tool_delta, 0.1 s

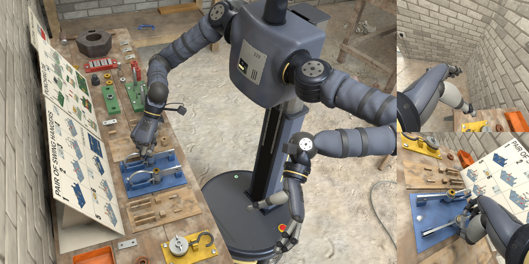R -145 965 898, -1 100 0, -43 0 -90, 5, tips 18 32 106, 19 60 108, 6 45 62, -10 42 56, -22 41 51. L 182 778 488, -73 61 -31, -49 -15 86, 96, tips 15 12 123, 21 -106 124, 4 -106 125, -13 -107 122, -28 -104 102. Base. Camera 1025, 2 69 72, 100 -3 0

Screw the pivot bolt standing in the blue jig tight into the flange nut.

R499499499500500507495t501516492i502483489m500500500r500502499l500501499 L500500500 B500500500
